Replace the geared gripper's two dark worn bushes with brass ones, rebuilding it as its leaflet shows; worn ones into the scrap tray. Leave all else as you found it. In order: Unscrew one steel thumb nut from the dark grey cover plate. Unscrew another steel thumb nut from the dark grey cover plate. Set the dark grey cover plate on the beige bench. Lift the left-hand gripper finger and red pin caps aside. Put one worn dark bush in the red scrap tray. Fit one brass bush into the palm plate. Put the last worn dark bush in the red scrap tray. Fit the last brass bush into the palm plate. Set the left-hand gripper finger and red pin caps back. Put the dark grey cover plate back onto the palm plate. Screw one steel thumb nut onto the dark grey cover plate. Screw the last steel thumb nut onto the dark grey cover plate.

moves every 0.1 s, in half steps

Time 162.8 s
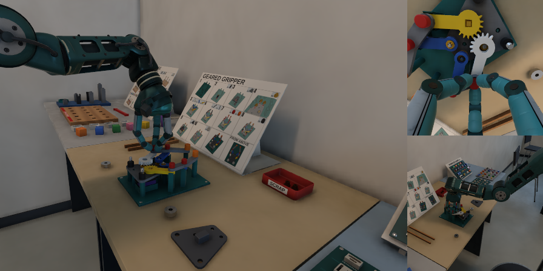C518 R471559399499600505414496550009t500487652i510506652m488507653e417499352

R498498499t499514493m516486488
R498498496t499514493m516486488
R497500498t499514493m516486488
Rt499514493m516486488
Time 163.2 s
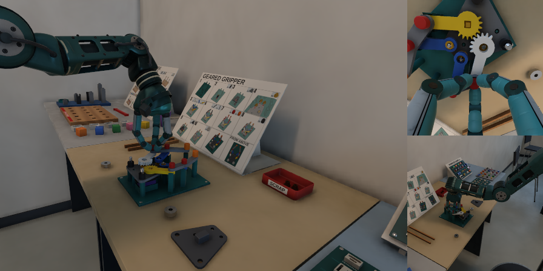C518 R471559399499600505414496550009t500487652i510506652m488507653e417500352

R497504501500500493500t499514493i488493493m516486488
R496508499499500487500t499514493m516486488
R494506501498500489500t499514493m516486488
Rt499514493m516486488
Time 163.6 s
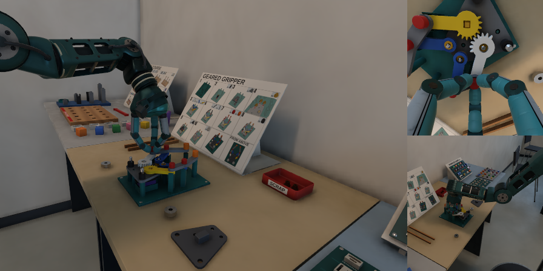C518 R470560399505600504413502550009t500487652i510506652m488507653e414501351

Rt499514493m516486488
Rt499514493m516486488
R501500498t499514493m516486488
R501500498501502503500t499514493m516486488
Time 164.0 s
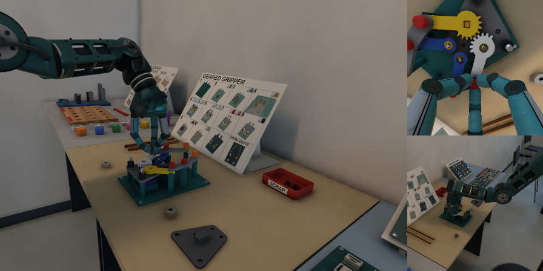C518 R470560399505600504414503550009t500487652i510506652m488507653e414501351

R504500498t499514493m516486488
R504500498499500504500t499514493m516486488
R501500498499498504500t499514493m516486488
R500500500501496506500t499514493i489494494m516486488
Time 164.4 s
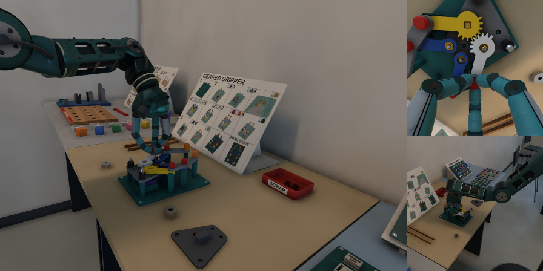C518 R471561399502600504413500550009t500487652i510506652m488507653e415501352

R500500500501496506500t499514493m516485488
R500502500500498500500t499514493m516485488
R497504501497500493500t499514493m516485488
R496506502497502491500t499514493m516485488
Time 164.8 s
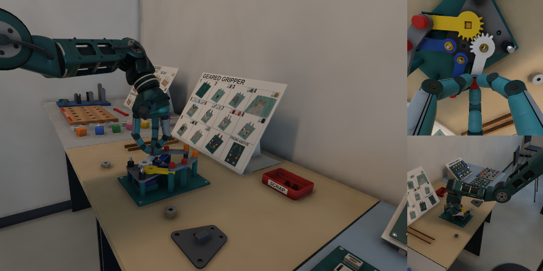C518 R470561399502600504413500549009t500487652i510506652m488507653e415501352

R497504501497502491500t499514493m516485488
Rt499514493m516485488
R500502500t499514492m516485487
R500502500t499514492m516485487
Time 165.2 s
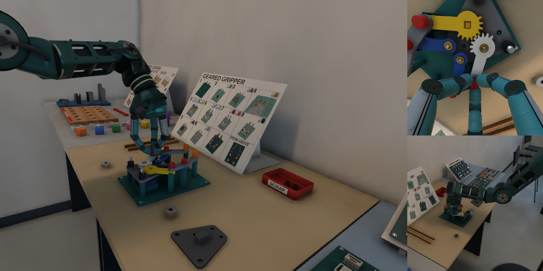C518 R470562399506600502413505549009t500487652i510506652m488507653e414501352

Rt499514493m516485488
Rt499514493m516485488
Rt499512494i491495495m514488490
Rt500505497i496498498m506494496
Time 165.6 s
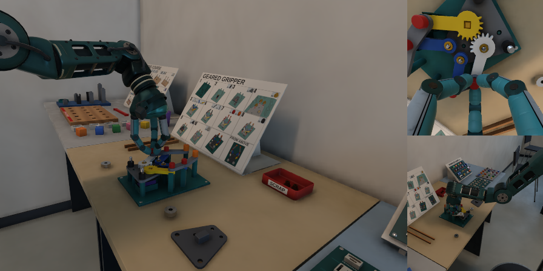C518 R470562399506600502413504549009t500487652i510506652m488507652e414501352

Rt500499500i501500500m499500500
Rm499501500
Rt500498500i501501500m498501500
Rt500498500i502501500m498501500
Rt500496500i503502500m497502500
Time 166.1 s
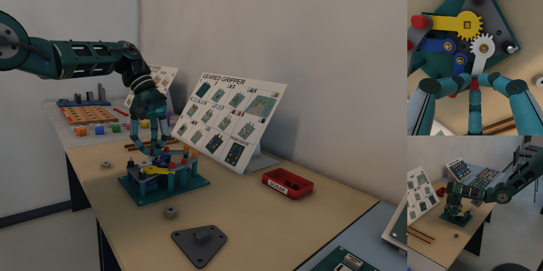C518 R470562399506600502413504549014t500484652i512507653m486508653e414501352

Rt500497500i504502500
Rm499501500
Ri502501500
hold
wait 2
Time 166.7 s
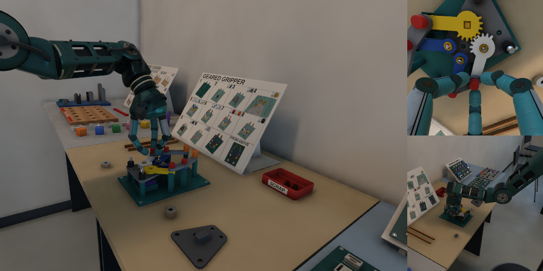C518 R470562399506600502413504549020t500482652i516509653m484509653e414501352

R500490500
R501478498
R506474477
R514478451
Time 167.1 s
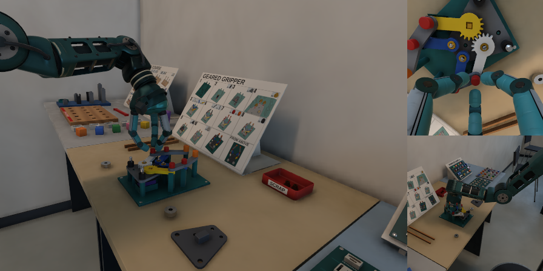C518 R471558397506600502413505549021t500482652i516509653m484509653e414502351

R522490425499498502500
R528502408498494503500
R532510403498494503500
R534514403498494503500
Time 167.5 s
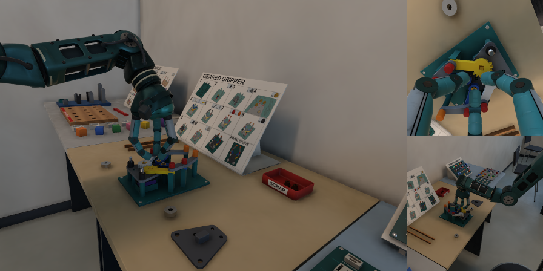C518 R475558382505600502412503547021t500482652i516509653m484509653e413507339

R539516406
R543516408499496502500
R550516411499494502500
R555516414499494502500
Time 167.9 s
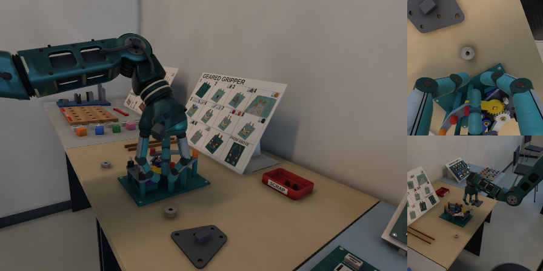C518 R485561360502600501410502543021t500482652i516509653m484509653e414510330

R560516418499496502500
R564516423499496502500
R561518428499494502500
R554522435
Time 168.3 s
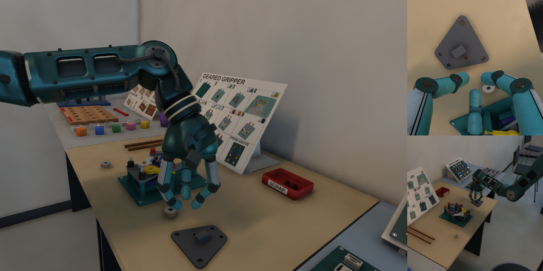C518 R498565344500600501408500540021t500482652i516509653m484509653e421508326

R539524454498498499500
R522522474
R508514491
R501504498500500500500
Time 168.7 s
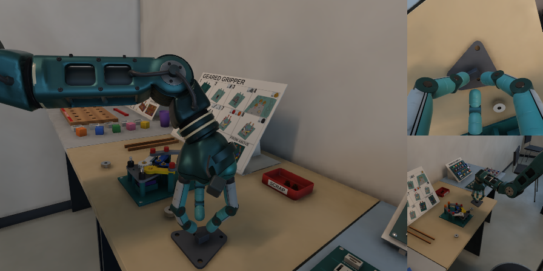C518 R504569337500600500408500539021t500482652i516509653m484509653e425506324

R500500500
hold
Rt500498500i502501500m499501500
R502510501t500495500i504503500m496502500
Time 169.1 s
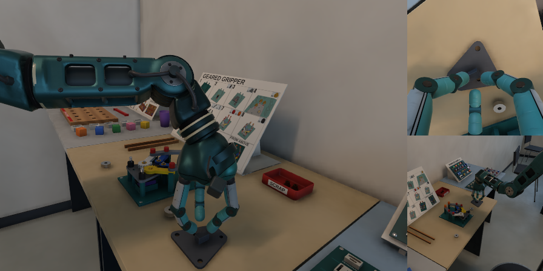C518 R504569337500600500408500539021t500481652i516509653m483510653e425506324

R502524501
R500534500
R500534500
R500524500
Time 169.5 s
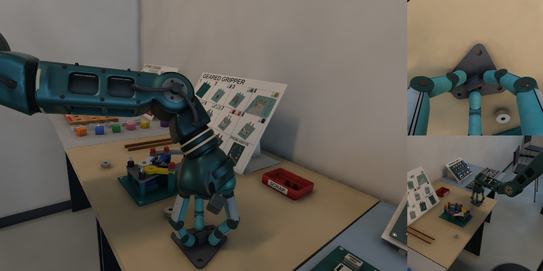C518 R504576337500600500408500539030t500477652i520511653m480512653e426505324

hold
hold
Rt500502500i498499500m502499500
Rt500505500i495497500m505497500
Rt500505500
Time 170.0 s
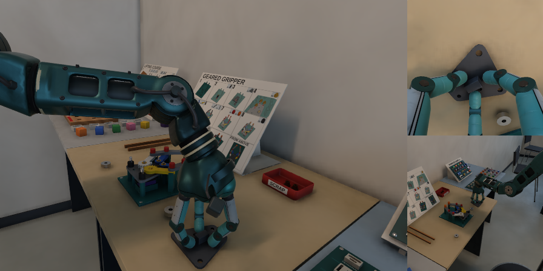C518 R504577337500600500408500539026t500479652i518510653m482511653e427505324

Rt500505500i495497500m505497500
Rt500505500i495497500m505497500
Rt500505500i495497500m505497500
Rt500501500i498499499m502499499
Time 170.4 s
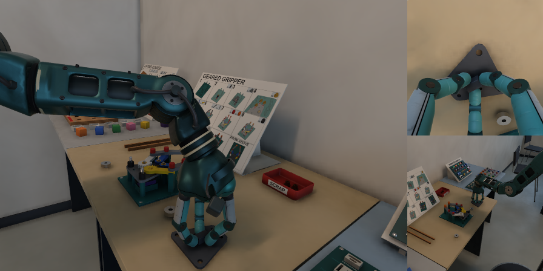C518 R504576337500600500408500539016t500484653i514508653m486508654e427505324

Rt500504497i494497496m506496496
Rt500507496i490494494m510494494
Rt500509496i489494494m512493494
Rt500505497i493496496m507496496
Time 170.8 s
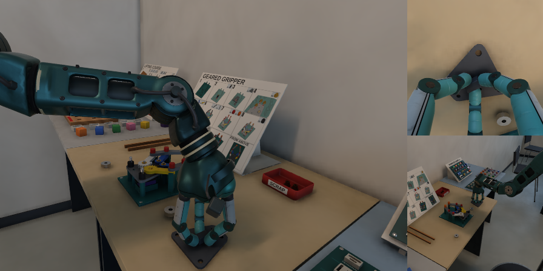C518 R504577337500600500408500539013t500485652i512507652m487507652e427505324

hold
hold
R500492500i494496497
R499480502
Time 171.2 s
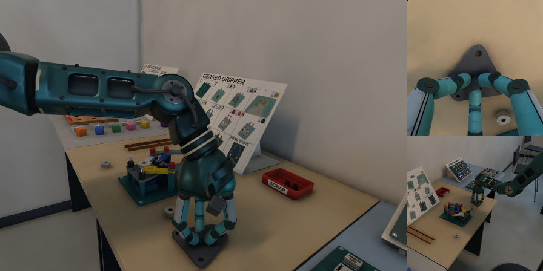C518 R504576337500600500408500539013t500484652i512507652m487508652e426505324

R497456505
R493434510
R481422528
R465422549t500507497i493495496m509494495
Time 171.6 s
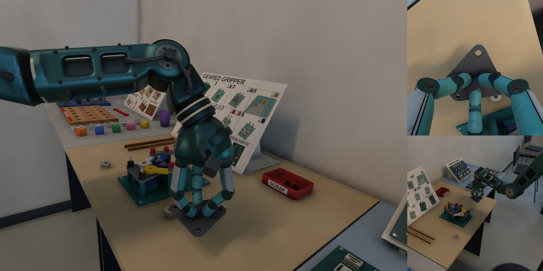C518 R502562341500600500408500539013t500484652i512507652m487507652e424507325

R450438567t500508497i492495495m510494495
R440460578i491494495m510493495
R436480587m510493495
R435492589m510493494
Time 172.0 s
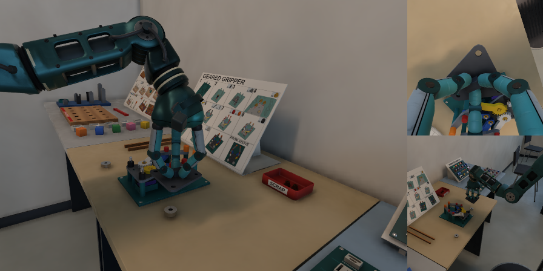C518 R489554358500600500408500539012t500485652i512507652m487507652e418508330

R435498589m510493494
R433502588
R437504586
R443506577i492495495m510493494
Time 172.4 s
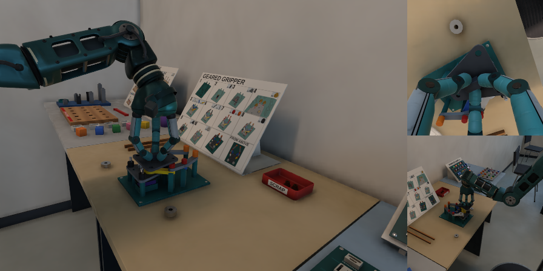C518 R475555376500600500408500539012t500485652i512507652m487507652e413508336

R458510559m510493494
R473512537m510493494
R486508517i492495496m510493495
R496504507i492495496m509493494
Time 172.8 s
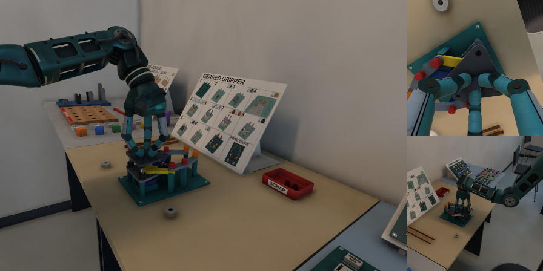C518 R470557383500600500408500539012t500485652i512507652m487507652e411508340

Ri492494496m509492494
Rm510492494
Ri492494496m509492495
R499502497503502499500m509492494
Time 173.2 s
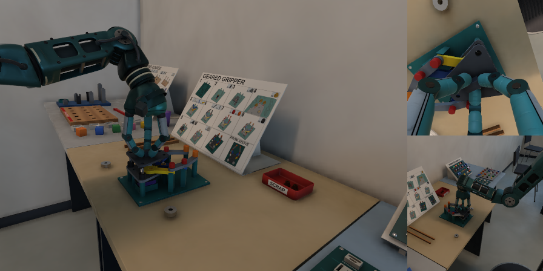C518 R470557383500600500408500539012t500485652i512507652m487507652e411508340

R499506497504502498500t500508496i492494495m509492494
R499512497t500506497i496496497m506494496
R498518499i496496498m506494497
R500520500i496496498m506494497
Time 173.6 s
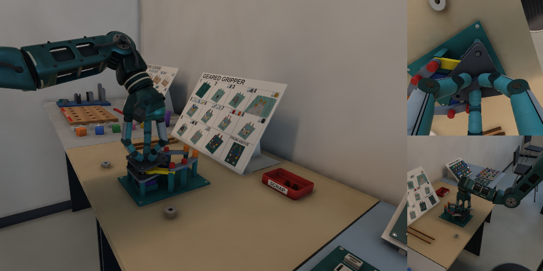C518 R470560382501600502408500540013t500485652i512507652m487508652e410508339

R500520500i495496497m506494496
R500512500i495496497m507493496
Ri495496497m507493496
R500502500i496496498m507493496
Ri495496498m507493496
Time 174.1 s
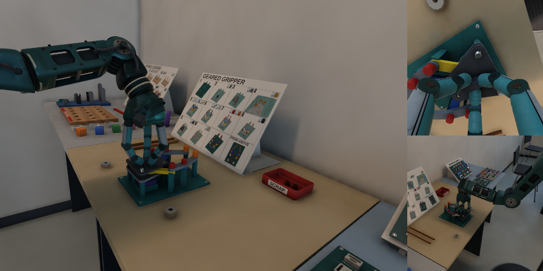C518 R470562382501600502408500540013t500485652i512507652m487508652e410508339

Rt500505498i496497498m506494497
Rt500502499i498499499m503497499
Rt500499500i501500500m499500500
Rt500499500
Rt500498500i502501500m498501500
Rt500498500i502501500m498501500
Rt500495500i505503500m495503500
Rt500492500i509505500m492504500
Rt500491501i510506501m492505500
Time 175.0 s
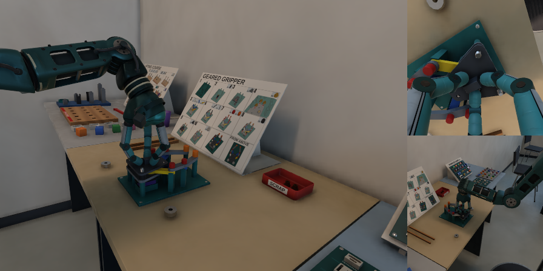C518 R470562382501600502408500540024t500479652i516509651m482510652e410508339

Rt500492501i509505501m494504500
Rm497502501
Rt500499500i503501501m500500501
R500500500t500505499i496497499m506497498
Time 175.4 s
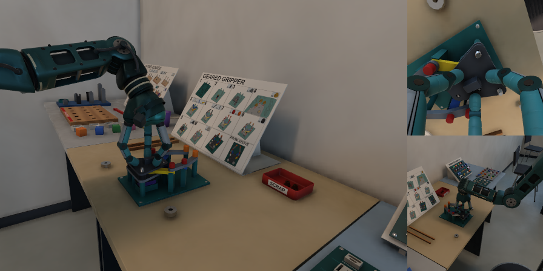C518 R470562383501600502408500540037t500473652i523513651m477513653e410508339

R500490500t500509497i491495497m510494496
R500474500t500509497i489494496m510494495
R500476500t500506498m507496497
R500488500t500495503i506503504m494504504
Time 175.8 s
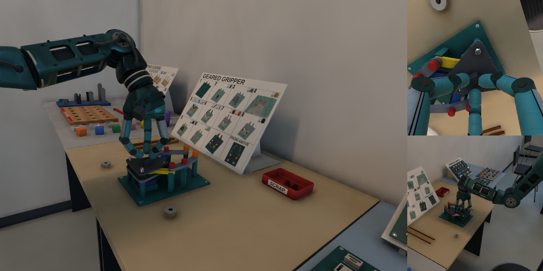C518 R470558382501600502408500540015t500482649i513507648m487507648e410508339

Ri508505504
Rm493504503
hold
hold
hold
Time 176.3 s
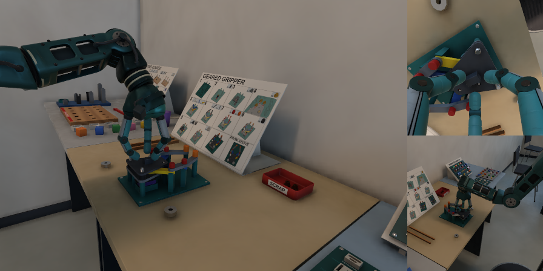C518 R470558382501600502408500540032t500476653i521512652m479512652e410508339

R500492500e500492500
R500478500e500478500
R500462500e500464500
R500450500e500458500
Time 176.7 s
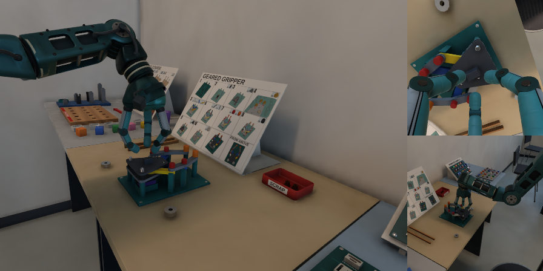C518 R470552382501600502408500540032t500476653i521512652m479512652e410504339

R500450500e500456500
R500452500e500456500
R500458500e500456500
R500470500e498458499
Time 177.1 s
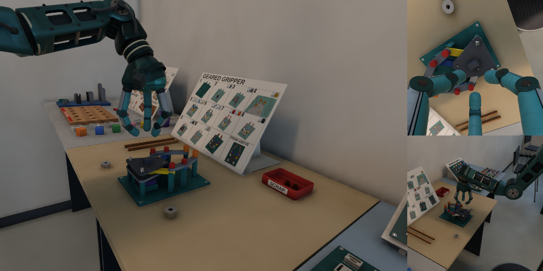C518 R470542383501600502408500540032t500476653i521512652m479512652e410495339

R500486500e498474499
hold
hold
hold
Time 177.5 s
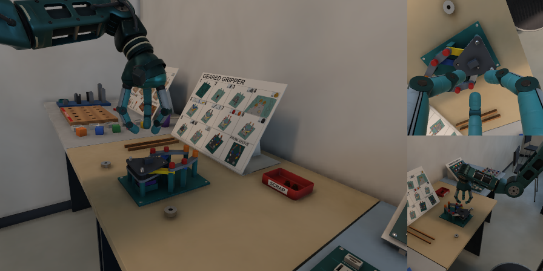C518 R470541382501600502408500540032t500476653i521512652m479512652e410492339

hold
R491502506500494500500
R478504514500486500500
R463510526500476500500
R452514535500468500500
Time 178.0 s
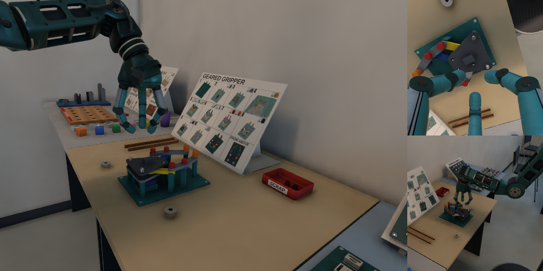C518 R466542385501600502405500531032t500476653i521512652m479512652e408492338

R444516540498466499500
R442516540498464499500
R442518540499464502500
R442518540501464503500
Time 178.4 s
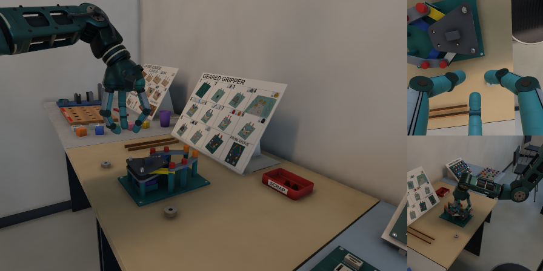C518 R455546393501600501400501508032t500476653i521512652m479512652e402494338

R448518537500464500500
R454518532500462500500
R460520526500462500500
R467524524500466500500
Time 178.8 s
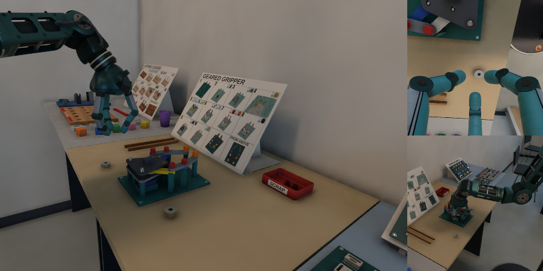C518 R443550401501600500402501478032t500476653i521512652m479512652e398495337

R467536524500474500500
R466550525502484501500
R468566522502492501500
R477576516
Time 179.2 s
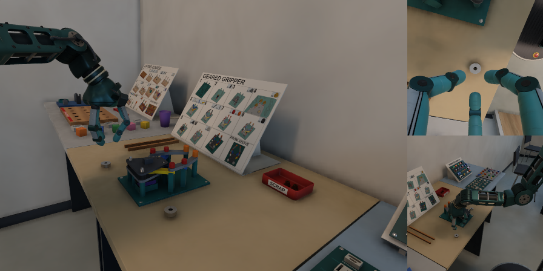C518 R436560406500600500406500465032t500476653i521512652m479512652e396495338

R487564508
R495542504
R499520502
hold
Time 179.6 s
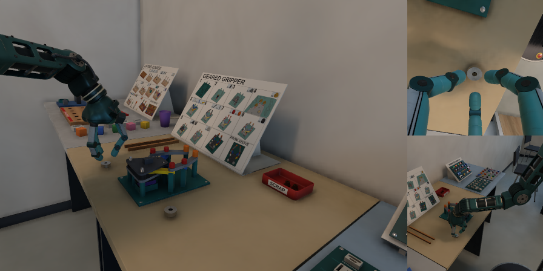C518 R435571407500600500406500465032t500476653i521512652m479512652e397494341

hold
hold
R501506498t500499500i501501500m499501500
R501514498500502500500
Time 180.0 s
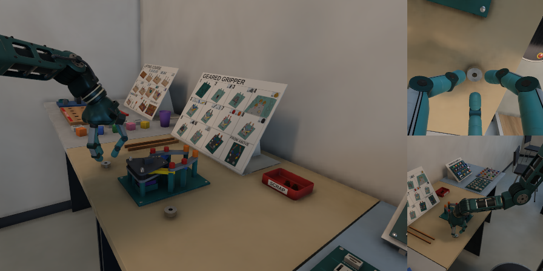C518 R435571407500600500406500465033t500475653i521512652m478512652e397494341

R503524499
R501530498
R501528498
R500520500
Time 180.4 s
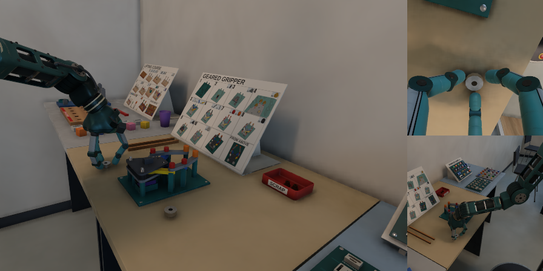C518 R435577407500600500406500465034t500475653i522513652m478513652e398493343

R500510500500500500500
hold
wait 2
Rt500506500i496498500m504498500
R500500500
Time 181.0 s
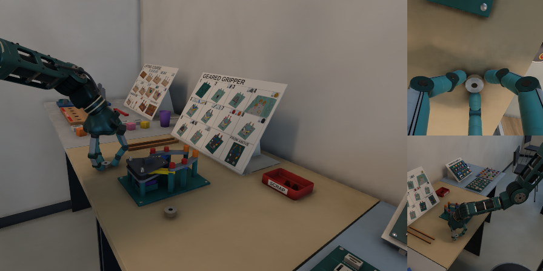C518 R435578407500600500406500465030t500478653i520512652m480512652e398492344

Rt500506500i496498500m504498500
Rt500506500i496498500m504498500
Rt500501500i496498500m504498500
Rt500503499i497498499m503498499
Rt500509496i490494495m510494495
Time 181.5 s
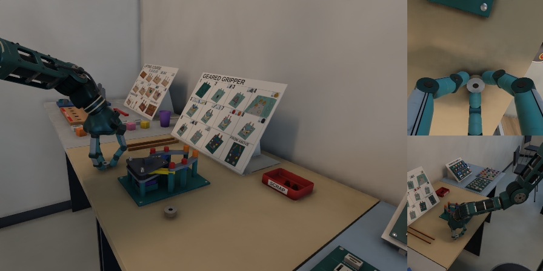C518 R435578407500600500406500465024t500481653i518510653m482510653e398492344

Rt500515492i484491490m517490490
Rt500516492i482489489m519489489
hold
R500494500
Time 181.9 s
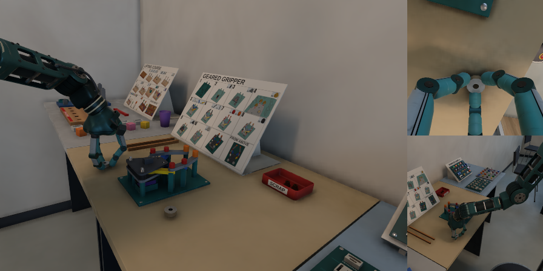C518 R435578407500600500406500465020t500483652i516509652m483510652e398492344

R500484500
R501464498
R505436496
R516418487500498500500
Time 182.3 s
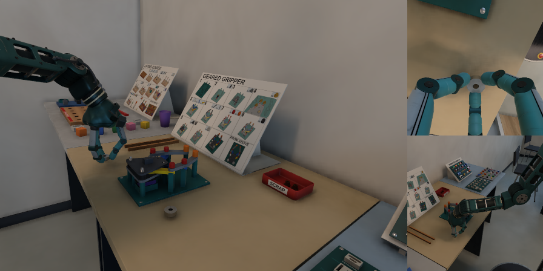C518 R435570406500600500406500465020t500483652i516509652m483510652e397494340

R531414472500494500500
R549430456500486500500
R569458441500476500500
R579484433500470500500
